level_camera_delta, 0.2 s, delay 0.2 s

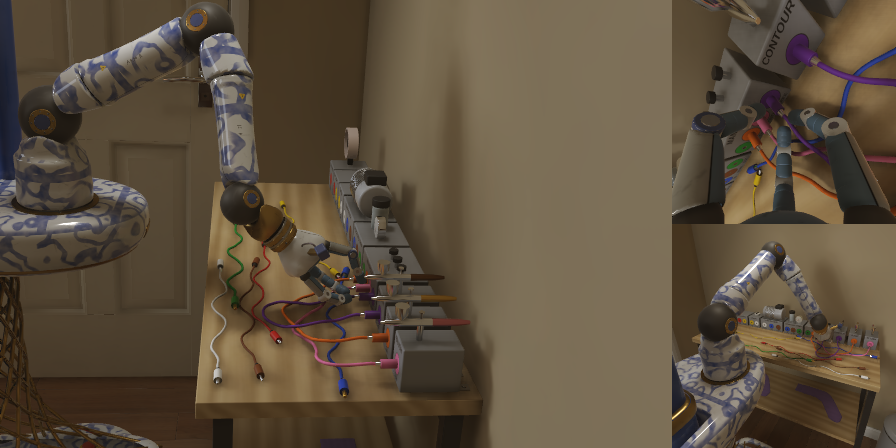R 57 615 1305, 75 65 10, -65 76 -7, 24, tips 0 -32 146, 12 7 147, -12 7 146. Base. Camera 660, 2 35 94, 100 -6 0

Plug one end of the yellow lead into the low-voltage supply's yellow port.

R488479510500497500499t500501500i500500500m499500500 B500500500
